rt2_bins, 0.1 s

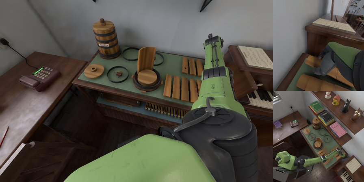R 426 -794 841, 32 -26 -91, -64 -77 -1, 22, tips 14 21 124, 15 73 125, 6 44 68, -10 41 61. Base. Camera 114 -29 1328, 50 -22 -84, -41 -91 0

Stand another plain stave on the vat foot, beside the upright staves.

0 128 128 137 128 128 128 236 128 128 128 128 128 128 128 128 128 128 128 128 128 128 128
